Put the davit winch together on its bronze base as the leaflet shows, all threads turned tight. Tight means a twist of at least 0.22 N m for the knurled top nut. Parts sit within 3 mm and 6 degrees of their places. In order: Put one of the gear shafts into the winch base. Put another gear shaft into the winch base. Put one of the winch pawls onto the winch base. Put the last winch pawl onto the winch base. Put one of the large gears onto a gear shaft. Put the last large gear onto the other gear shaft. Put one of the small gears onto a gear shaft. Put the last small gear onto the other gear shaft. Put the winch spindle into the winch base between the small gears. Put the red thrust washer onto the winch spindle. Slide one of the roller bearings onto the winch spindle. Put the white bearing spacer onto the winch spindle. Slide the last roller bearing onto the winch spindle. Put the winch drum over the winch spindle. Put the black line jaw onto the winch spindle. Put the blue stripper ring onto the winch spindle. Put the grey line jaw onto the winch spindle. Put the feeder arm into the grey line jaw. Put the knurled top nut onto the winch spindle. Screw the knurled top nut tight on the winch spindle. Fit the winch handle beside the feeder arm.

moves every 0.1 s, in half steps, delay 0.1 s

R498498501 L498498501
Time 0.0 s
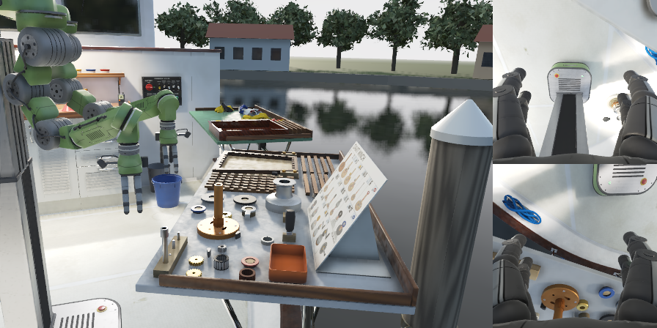C517 R413608523500600500469500595126t518426647i518574647m482574647r482426647e345564553 L423608619500600500531500405126t518574647i518426647m482426647r482574647e350560638

L491482505
L479456512
L466434518
L455424522
L451424523e462448513
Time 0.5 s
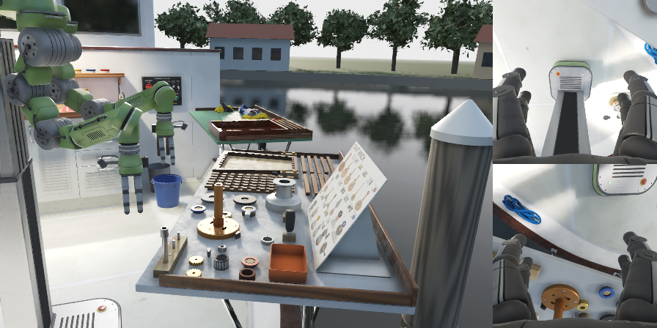C517 R414608523500600500469500595126t518426647i518574647m482574647r482426647e345564553 L419598621500600500531500405126t518574647i518426647m482426647r482574647e347558639

L453430523e462440513
L464452519e472456510
L477484512
L487502507
hold
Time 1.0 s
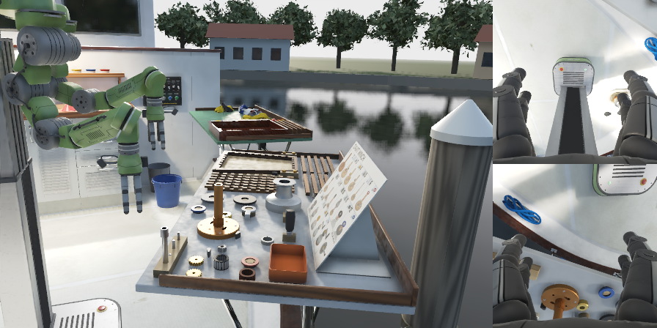C517 R413608523500600500469500595126t518426647i518574647m482574647r482426647e345563553 L410587625500600500531500405126t518574647i518426647m482426647r482574647e338548642

hold
hold
hold
L496498501
L496498501
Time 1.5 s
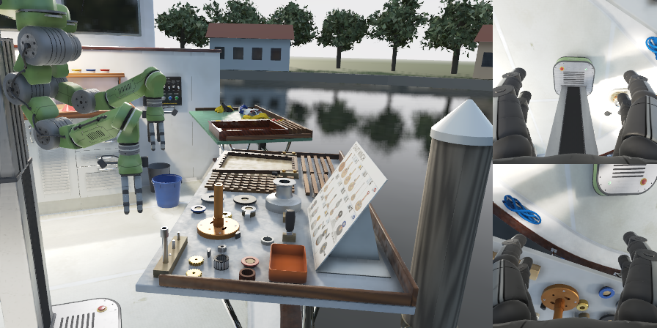C517 R413608523500600500469500595126t518426647i518574647m482574647r482426647e345563553 L410587626500600500531500405126t518574647i518426647m482426647r482574647e338548642

L494498502
hold
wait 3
Re502512499
Re502522499
hold
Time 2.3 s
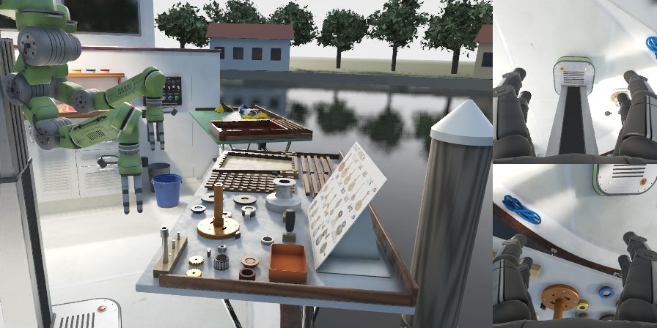C517 R413608523500600500469500595126t518426647i518574647m482574647r482426647e345565553 L409587626500600500531500405126t518574647i518426647m482426647r482574647e338549642

hold
hold
hold
B501500499
B504501495
B509501486
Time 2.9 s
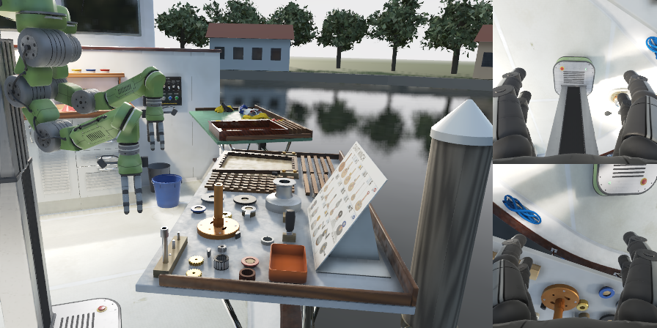C517 R413608523500600500469500595126t518426647i518574647m482574647r482426647e346565553 L409587625500600500531500405126t518574647i518426647m482426647r482574647e339548642

B516502476
B523503466
B529504457
B534504449
B540504441
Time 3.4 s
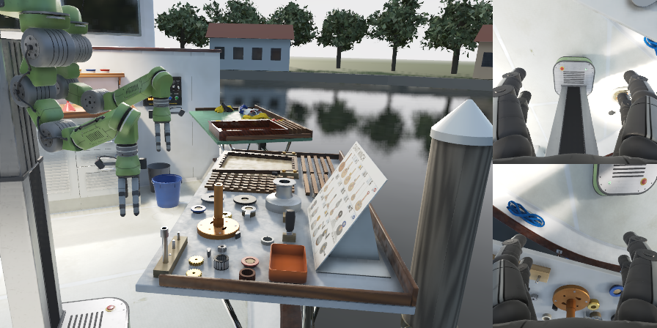C517 R414607517500600500480500598126t518426647i518574647m482574647r482426647e352565554 L422586619500600500520500402126t518574647i518426647m482426647r482574647e356548643

B544505435
R500500500 B548505429
B551504424
B555504419
L500500497 B556505416
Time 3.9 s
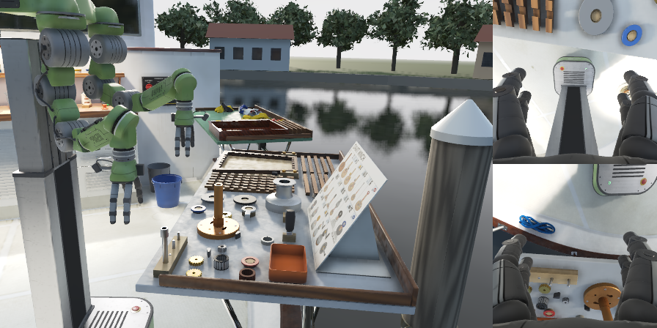C517 R415607502500600500505500600126t518426647i518574647m482574647r482426647e364565553 L448587599500600500495500400126t518574647i518426647m482426647r482574647e391548638

B557506415
B557505415
B557504416
B555504418
B553504421
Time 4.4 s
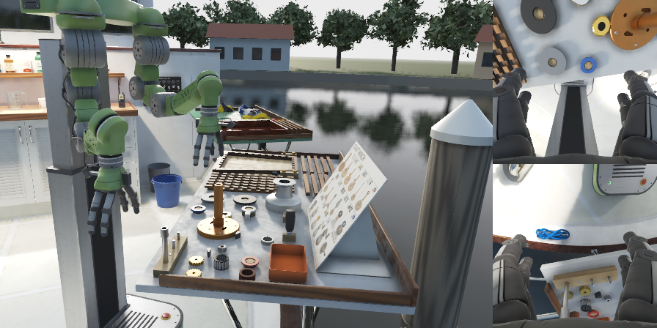C517 R411607485500600500535500594126t518426647i518574647m482574647r482426647e377565550 L471586567500600500465500406126t518574647i518426647m482426647r482574647e428548622

B551504424
B548504430
B544505437
B538504444
B532504451
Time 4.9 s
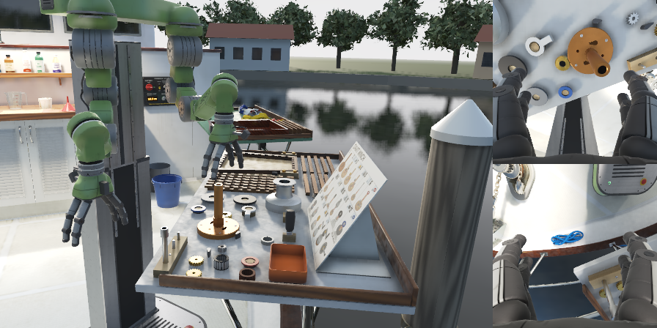C517 R404607471500600500557500582126t518426647i518574647m482574647r482426647e387565543 L484587536499600500443500418126t518574647i518426647m482426647r482574647e454548600

B526503459
B520503469
B514502479
B508501489
hold
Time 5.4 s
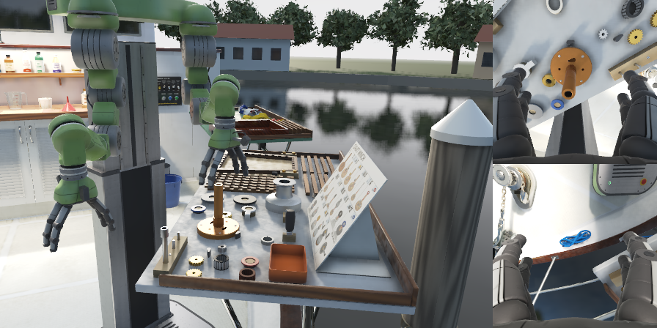C517 R398608465500600500567500574126t518426647i518574647m482574647r482426647e390565539 L485587520500600500433500426126t518574647i518426647m482426647r482574647e463548590

hold
hold
hold
hold
hold
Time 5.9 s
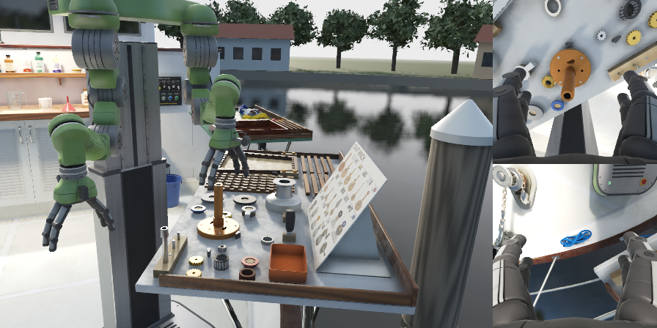C517 R398607466500600500567500574126t518426647i518574647m482574647r482426647e390565539 L484586520500600500433500426126t518574647i518426647m482426647r482574647e463548590

L481492480500484500500t500497500i500503500m500503500r500497500
L455488457500468500500t500492500i500509500m500509500r500491500e495490462
L436502439500456500500t500488500i500512500m500512500r500488500e488490453
L429526434500450500500t500489500i500511500m500511500r500489500e486500453
L432550437498448500500t500492500i500511500m500511500r500489500
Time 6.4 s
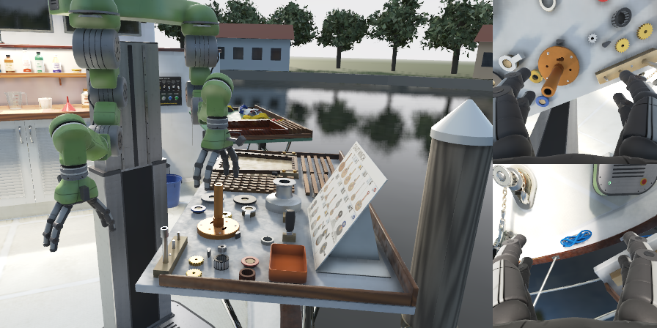C517 R398608465500600500567500574126t518426647i518574647m482574647r482426647e390565539 L476587510500600501452501412111t518564647i518436647m482436647r482564647e462547580

L440568442498446500500t500494500i500511500m500511500r500489500
L445578447498446500500t500495500i500511500m500511500r500489500
L446580449498448500500t500495500i500511500m500511500r500489500
L448574452496450501500t500493500i500511500m500511500r500489500
L455568459496456501500t500492500i500511500m500511500r500489500
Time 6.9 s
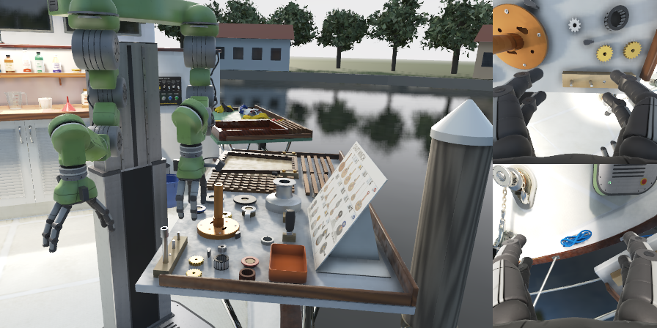C517 R398608465500600500567500574126t518426647i518574647m482574647r482426647e390566539 L462603496501600502493502400088t518555647i518451647m482451647r482549647e458555570

L470554474498470502500t500491500i500512500m500512500r500488500
L488538490498484500500t500491500i500512500m500512500r500488500
L496520499t500491500i500512500m500512500r500488500
Lt500491500i500512500m500512500r500488500
Lt500489500i500513500m500513500r500487500
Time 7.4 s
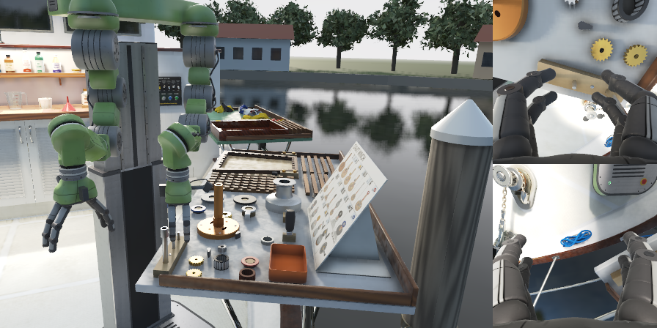C517 R398608465500600500567500574126t518426647i518574647m482574647r482426647e390566539 L455616489500600501517501401055t518540647i518470647m482470647r482531647e456559565

Lt500488500i500506500m500506500r500494500
Lt500487500i500506500m500506500r500494500
Lt500488500
Lt500493498i500514496m500514496r500486496
Lt500498500i500501500m500501500r500499500
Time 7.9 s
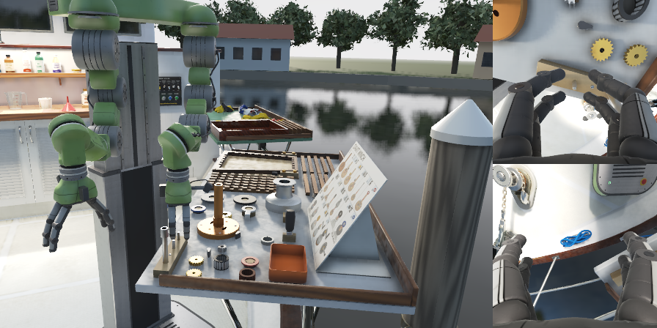C517 R398608465500600500567500574126t518426647i518574647m482574647r482426647e390566539 L455616489500600501517501401025t518522647i518480647m482480647r482520647e456559566

Lt500498500
hold
hold
L500502502t500497500i500501500m500501500r500499500
L502516502498500502500t500496499i500507498m500507498r500493498
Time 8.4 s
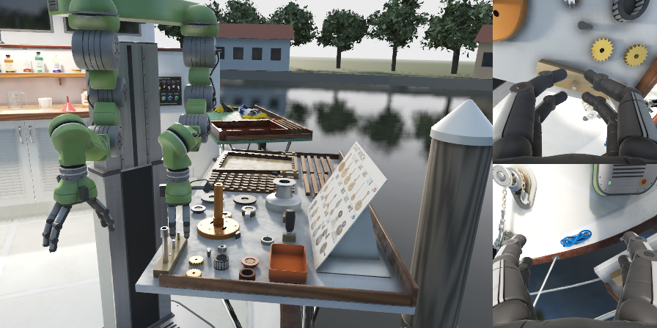C517 R398608465500600500567500574126t518426647i518574647m482574647r482426647e390566539 L455616489500600501517501401022t518519647i518481647m482481647r482519647e456559566

L501532504t500498500i500502500m500502500r500498500
L501536504
L499528504
L499516504
hold
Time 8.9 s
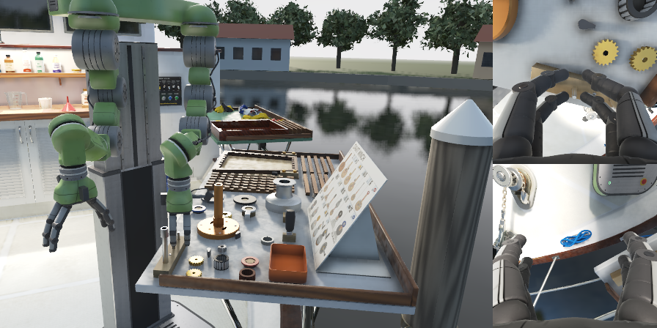C517 R398608465500600500567500574126t518426647i518574647m482574647r482426647e390566539 L455623489500600500517500401017t518517647i518484647m482484647r482516647e456562567

L500498502
hold
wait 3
L498500502t500497500i500503500m500503500r500497500
Lt500495500i500505500m500505500r500495500
L500498502t500495500i500505500m500505500r500495500
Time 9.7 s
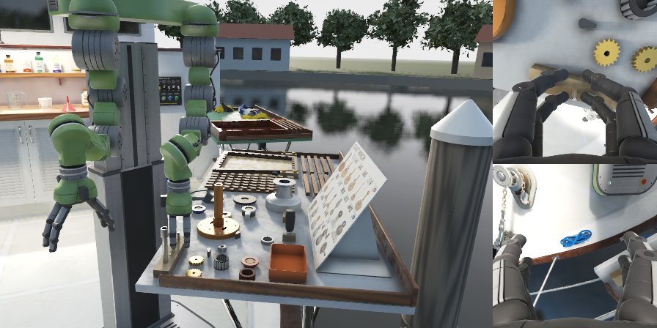C517 R398608465500600500567500574126t518426647i518574647m482574647r482426647e390566539 L455623489500600500517500401012t518514647i518486647m482486647r482514647e456562566

Lt500495500i500506500m500506500r500494500
Lt500495500i500506500m500506500r500494500
Lt500495500i500506500m500506500r500494500
L500496502t500495500i500506500m500501499r500499499
L500476502t500498499i500504498m500506497r500494497
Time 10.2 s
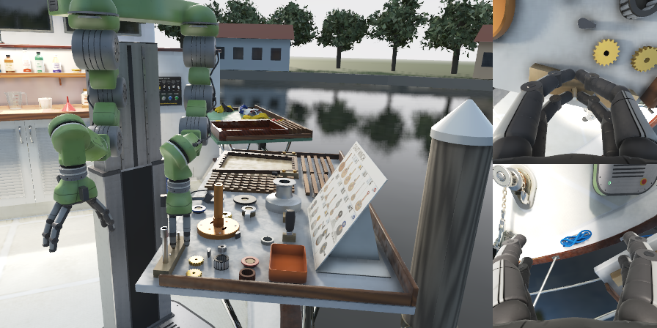C517 R398608465500600500567500574126t518426647i518574647m482574647r482426647e390566539 L455623489500600500517500401000t518507647i518493647m482490648r482510648e456562566

L505454505t500494497i500510495m500513494r500487494
L529452518498496500500t500498498i500504497m500508497r500492497
L557466535500490500500
L579482547502488500500
L592492554502486500500
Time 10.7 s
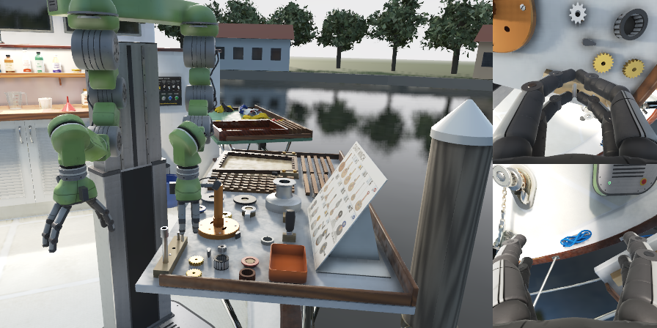C517 R398608465500600500567500574126t518426647i518574647m482574647r482426647e390566539 L465614494499600499522499402000t518507646i518494646m482490647r482510647e460561571

L597498557500486498500t500498499
L597500557500486498500
L592500562502486498500
L587500569502486500500
L579500578500486500500
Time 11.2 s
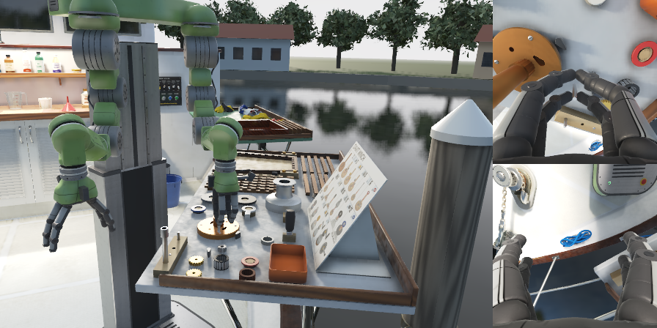C517 R398608465500600500567500574126t518426647i518574647m482574647r482426647e390566539 L487614508500600500533500406000t518507646i518494646m482490647r482510647e465564580

L565500587500486498500
L531498595502486498500
L494500599502488498500
L463506589502488498500
L450512572502488500500
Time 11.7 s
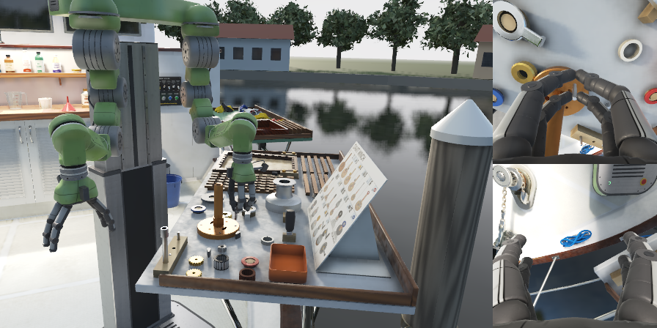C517 R398608465500600500567500574126t518426647i518574647m482574647r482426647e390566539 L496614531500600499544500410000t518507646i518494646m482490647r482510647e464567597

L461520544
L480526521
L493520505
L500508500500500500500
hold
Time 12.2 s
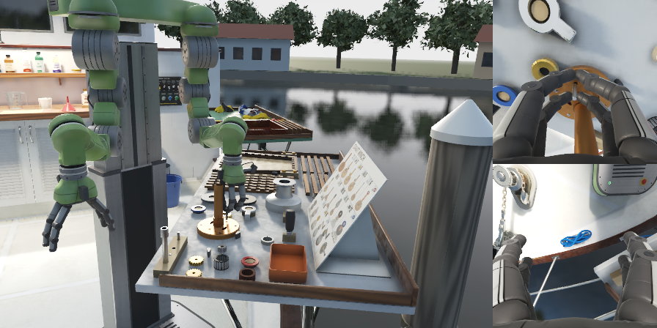C517 R398608465500600500567500574126t518426647i518574647m482574647r482426647e390566539 L489619539500600500548500412000t518507646i518494646m482490647r482510647e458569608

hold
L497500504
L496504501
L498510502
L500514500
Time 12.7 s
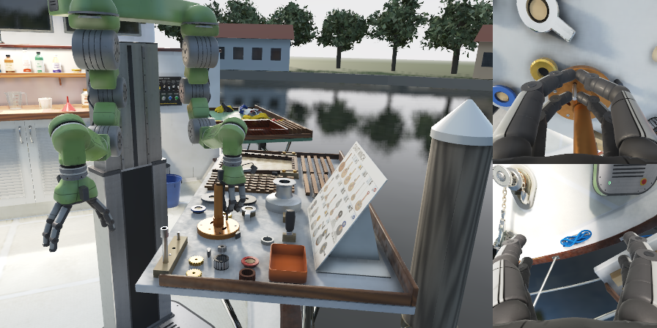C517 R398608465500600500567500574126t518426647i518574647m482574647r482426647e390566539 L489619539500600500548500412000t518507646i518494646m482490647r482510647e458570608

L500510502
hold
hold
R500492480 L498506502
R507486461500496500500 L498514502m500507497r500493497
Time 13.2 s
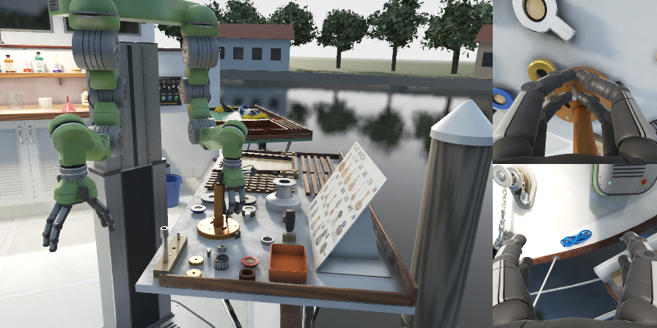C517 R398607464500600500567500574126t518426647i518574647m482574647r482426647e390565537 L489622539500600500548500412000t518507646i518494646m482490647r482510647e458570608

R531480467500478500500 Lt500501500i500500499m500504498r500496498
R557478490500458500500t500503500i500498500m500498500r500502500 L500504500t500506500i500494500m500498499r500502499
R581482511498440500500t500508500i500492500m500492500r500508500 Lt500509501i500490501m500494500r500506500
R598490522498428500500t500512500i500488500m500488500r500512500 Lm500494500r500507500
R606496530500424498500t500511500i500489500m500489500r500511500 Lm500495500
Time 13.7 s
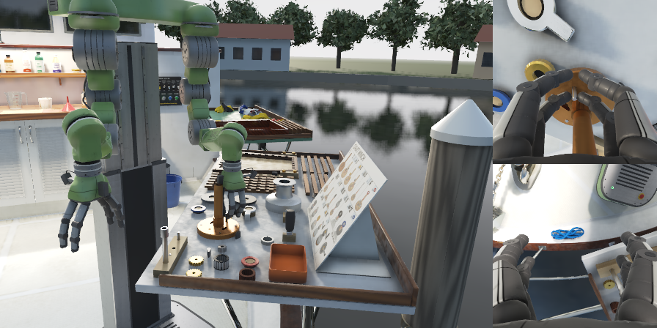C517 R411603461499600500539500592120t518432647i518568647m482568647r482432647e392563532 L489623538500600500548500412010t518514647i518488646m482487647r482513647e458571608

R606498530500424498500t500508500i500489500m500489500r500511500 Lr500502500
R607498528500424498500t500505500i500489500m500489500r500511500 Lm500499500
R607498526500424498500t500504500i500489500m500489500r500511500 L500494502
R604496529500424498500t500505500i500489500m500489500r500511500 L504476503
R599496539500424498500t500507500i500489500m500489500r500511500 L511456506
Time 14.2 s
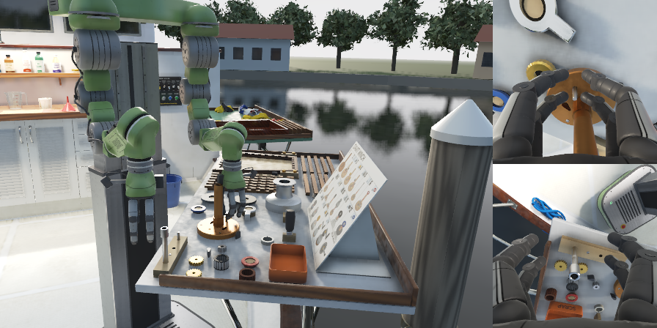C517 R442603469499600500465499594089t518445647i518549647m482549647r482451647e398560529 L489621539500600500548500412016t518516647i518484647m482483647r482517647e458570608

R576496563500424498500t500508500i500489500m500489500r500511500 L537452519
R549498586500424498500t500509500i500489500m500489500r500511500 L565460534
R516504603501426496500t500509500i500488500m500488500r500512500 L576468540
R493516602500428498500t500509500i500488500m500488500r500512500 L568474537
R485540581502444498500t500508500i500487500m500487500r500513500 L546492525
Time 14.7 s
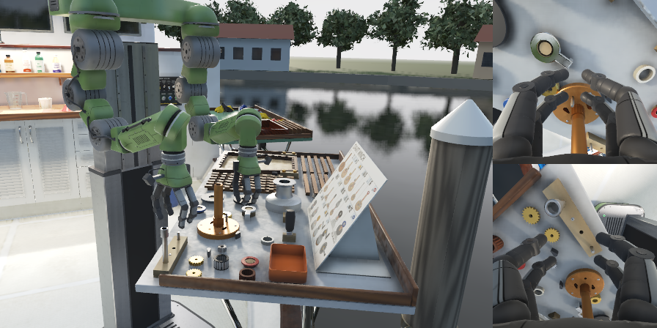C517 R452604490500600499414500551059t518458647i518533647m482533647r482467647e393559537 L504612546499600499548500412016t518516647i518484647m482483647r482517647e460566607

R489560551502462498500t500511500i500487500m500487500r500513500 L524508513
R494556521502482498500t500512499i500494499m500494499r500506499 L508512503
R499538506t500512499i500494499m500494499r500506499 L502504498
R500518500500500500500t500513500
Rt500503499i500492498m500492498r500508498
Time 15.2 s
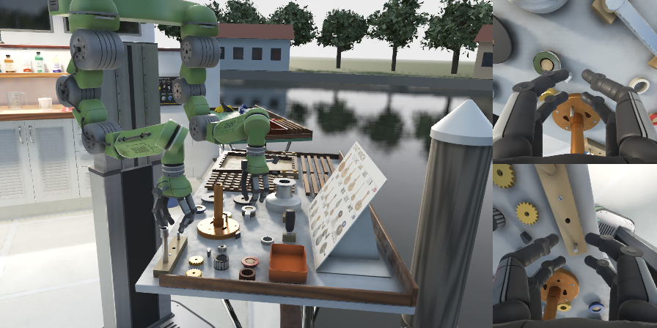C517 R451615496500600500406500535029t518475646i518520646m482520646r482479646e388563540 L508613547500600500548500412016t518516647i518484647m482483647r482517647e461566607

Rt500515495i500474490m500474490r500526490
Rt500503500i500500501m500500501r500500501
Rt500509498i500492497m500492497r500508497
Rt500497503i500513505m500512504r500488504
Rt500497502 L498500500
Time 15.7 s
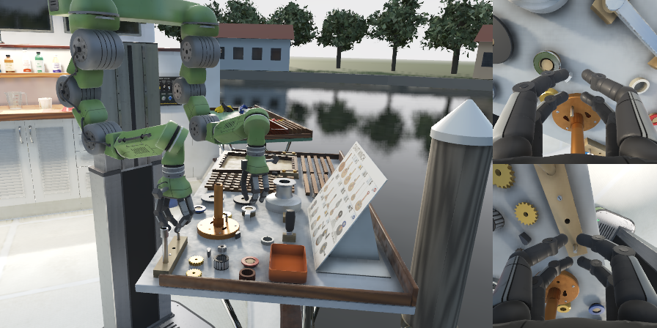C517 R451615497500600500406500535008t518485645i518509644m482510644r482490643e388563540 L507613548500600500548500412016t518516647i518484647m482483647r482517647e461566607

R498498502t500496502 L498500500
hold
Ri500502500
hold
hold
R500518502t500502499i500497499m500498499r500502499
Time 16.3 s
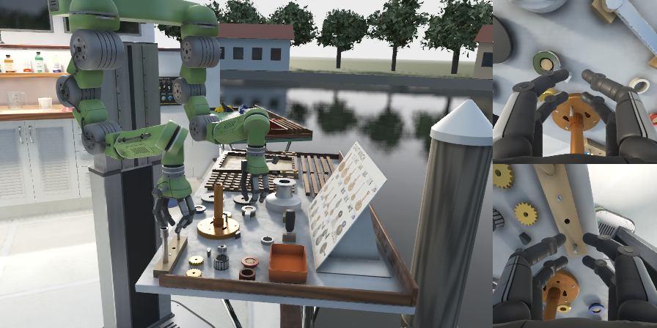C517 R451615497500600500406500535022t518481647i518519647m482518646r482481646e388563540 L507613547500600500548500412016t518516647i518484647m482483647r482517647e461566607

R498538502t500508497i500488496m500489496r500511496
R498540502t500502500i500497500m500498500r500502500
R498528502500500500500t500507498i500490497m500489497r500511497
R498516502t500497501i500505502m500505502r500496502
Rt500497501r500496502
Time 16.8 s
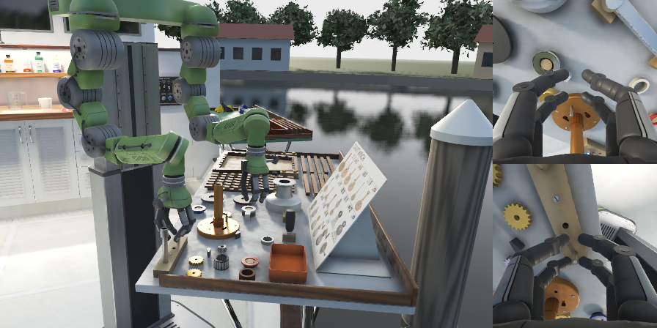C517 R451623497499600501406499535007t518488645i518510644m482511644r482489644e388566541 L507613547500600500548500412016t518516647i518484647m482483647r482517647e461566607

Rm500507503r500493503
R500498502m500503501r500496501
Ri500501500r500500501
Rt500504500i500496500m500495500r500506500
Rr500506500
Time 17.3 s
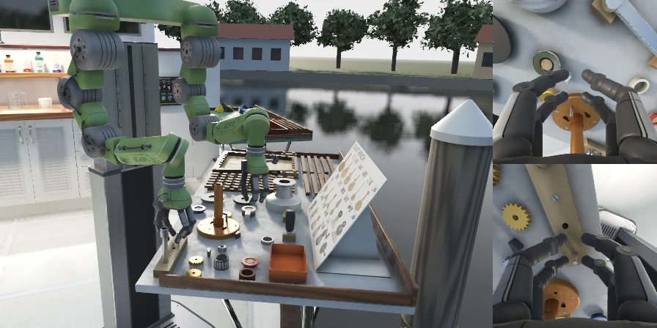C517 R451623497500600500406499535017t518483646i518516646m482517647r482483647e388566541 L507613547500600500548500412016t518516647i518484647m482483647r482517647e461566607

Rt500504500i500496500m500495500r500506499
Rt500504500i500496500m500495499r500506499
Rt500504500i500496500m500495500r500506500
Rt500504500i500496500m500495500r500502500
Rt500504500i500495500m500501500r500499500
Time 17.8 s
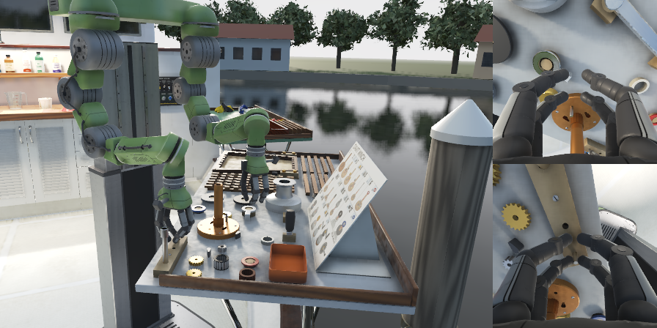C517 R451623497500600500406499535003t518491646i518510646m482511647r482490647e388566541 L507613547500600500548500412016t518516647i518484647m482483647r482517647e461566607

Rt500504500i500495500m500501499
R498484502t500504500i500496500m500501499r500500499
R498462502t500503498i500495497m500491497r500509497
R513452517t500508495i500487493m500482493r500517493
R535462539t500502498i500496497m500492498r500507498
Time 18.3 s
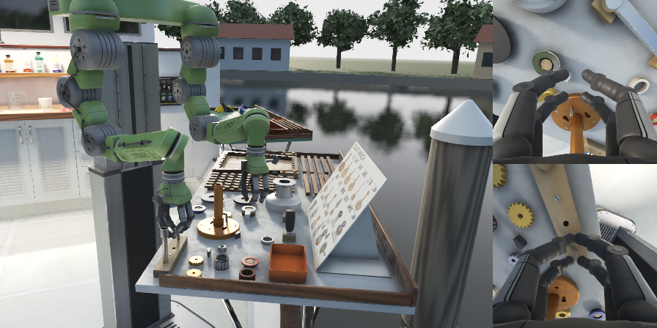C517 R452617498500600500406500535000t518494646i518506646m482507645r482494645e388564540 L507613547500600500548500412016t518516647i518484647m482483647r482517647e461566607

R556478561
R570490572500502500500i500497499
R572500574m500496499e533500488
R567506569
R547516551
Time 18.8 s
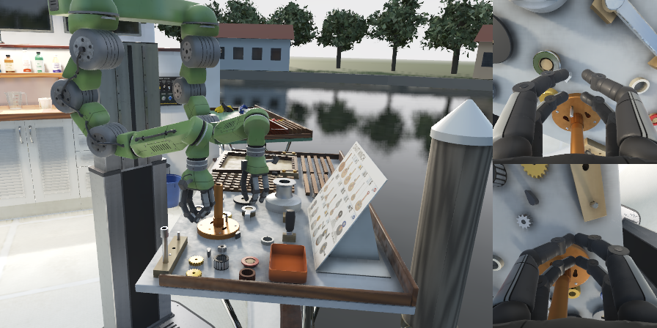C517 R468615515499600499407499536000t518494646i518506646m482507646r482494646e396564537 L507613547500600500548500412016t518516647i518484647m482483647r482517647e461566607

R524524527
R506520509
R500508502
hold
hold
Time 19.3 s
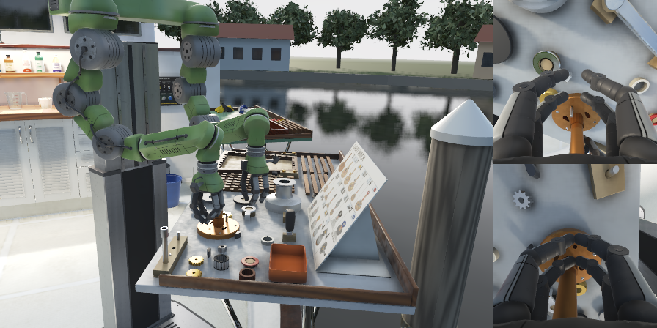C517 R471619518499600500407499536000t518493646i518506646m482507646r482494646e397566537 L507613547500600500548500412016t518516647i518484647m482483647r482517647e461566607

R496498499500504498500m500497498
R489490494500522500500t500500499i500498499m500499499r500501499
R478482486500544500500t500494501i500505500m500505500r500495500
R466482475500560500500t500489501i500511501m500511501r500488501
R459488470500570500500t500489501i500513501m500512501r500488501
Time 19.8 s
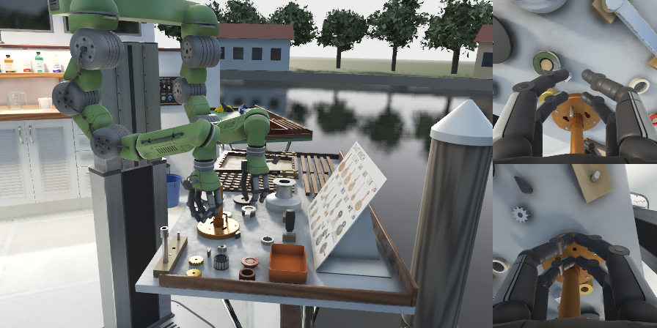C517 R469616516500600500416500554002t518490646i518508646m482509646r482492646e396566537 L507613547500600500548500412016t518516647i518484647m482483647r482517647e461566607

R455492467500574502500i500509501m500508501
R455490467498574502500m500504500
R455490467498574502500
R456492465500574500500
R458492466500574500500
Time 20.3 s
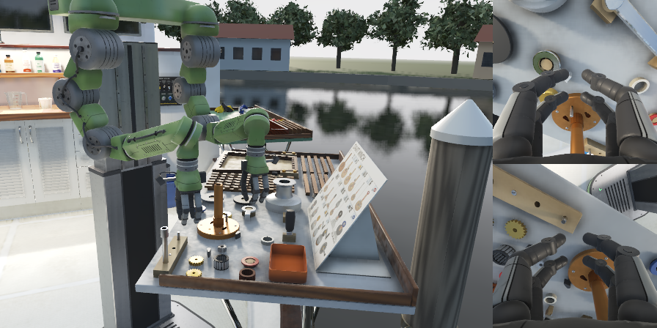C517 R457614507500600500468500595022t518481647i518519647m482519647r482481647e390567539 L507613547500600500548500412016t518516647i518484647m482483647r482517647e461566607

R460492464500574502500
R465494461500574502500
R470494454498574502500
R479496449498574502500
R485498448498574502500
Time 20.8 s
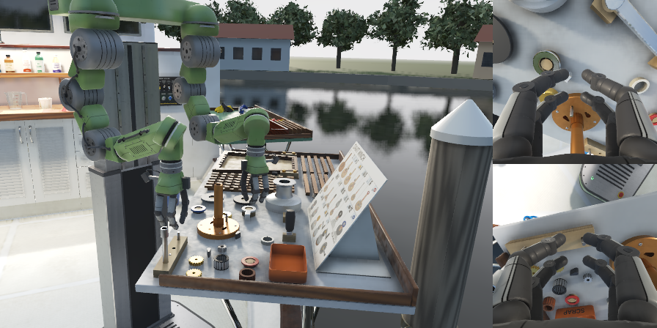C517 R449612496500600500534500594022t518481647i518519647m482519647r482481647e388568540 L507613547500600500548500412016t518516647i518484647m482483647r482517647e461566607

R491500451498570500500
R494504458500562500500
R495512471500542500500
R497516485498522500500
R497512495
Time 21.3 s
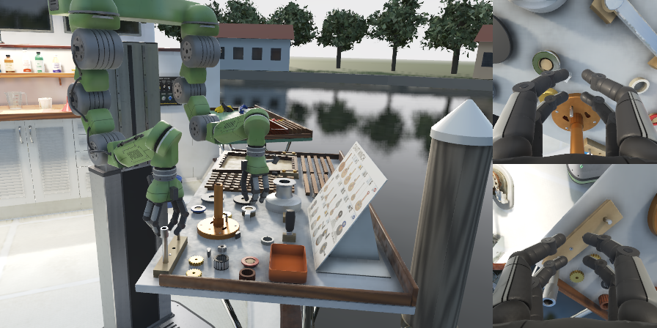C517 R447615485499600500577501564022t518481647i518519647m482519646r482481647e393571536 L507613547500600500548500412016t518516647i518484647m482483647r482517647e461566607

hold
hold
hold
hold
R501490516500480500500
R502484535502458500500
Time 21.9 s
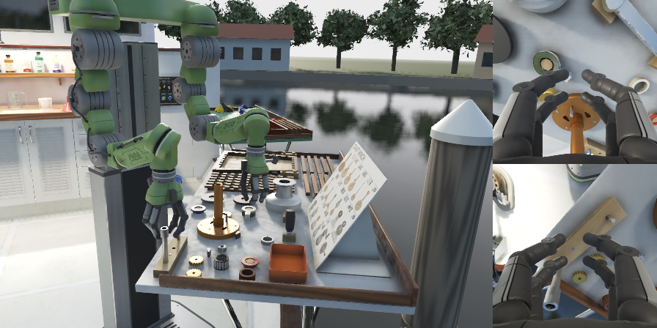C517 R447615485499600499576501565022t518481647i518519647m482519646r482481647e392571537 L507613547500600500548500412016t518516647i518484647m482483647r482517647e461566607

R503484551502442500500
R503492560500436500500
R503496560500436498500
R502502553502442498500
R502510535502460500500
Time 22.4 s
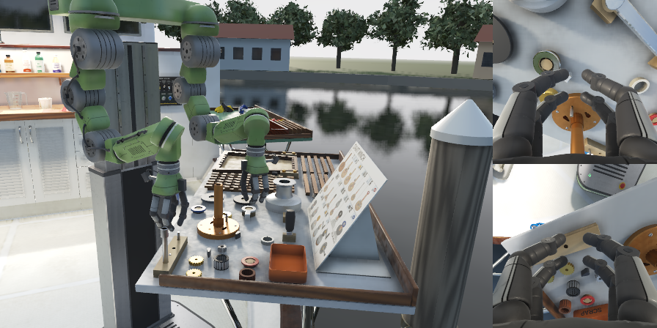C517 R448613498500600500534500594022t518481647i518519647m482519647r482481647e386569542 L507613548500600500548500412016t518516647i518484647m482483647r482517647e461566607

R501516518500480500500
R501512506
R499504504
hold
R498500502500500500500
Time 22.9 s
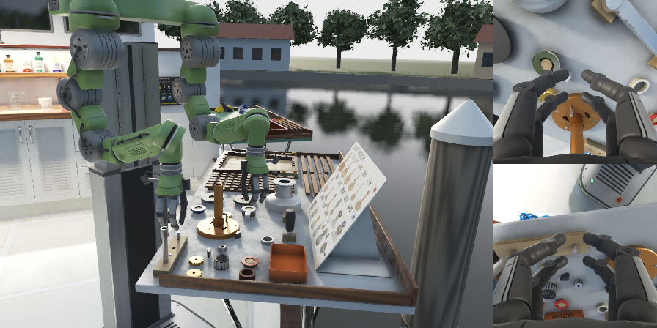C517 R448615502500600500520500598022t518481647i518519647m482519647r482481647e385569543 L507613547500600500548500412016t518516647i518484647m482483647r482517647e461566607

R498502500t500502500i500498500m500498500r500502500
R498518500502500500500t500504499i500493498m500494498r500507498
R498534500504500499500t500502500i500498500m500498500r500502500
R498538502
R498530502
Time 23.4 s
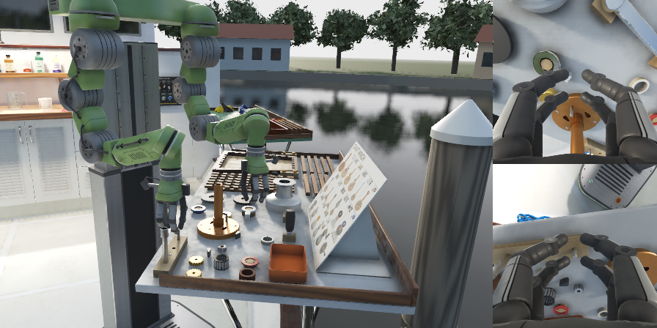C517 R448621502500600502520498598016t518483646i518516647m482516646r482484646e385571543 L507613547500600500548500412016t518516647i518484647m482483647r482517647e461566607

hold
R498504502i500501500
hold
hold
hold
R497498504t500503500i500497500m500498500r500503500
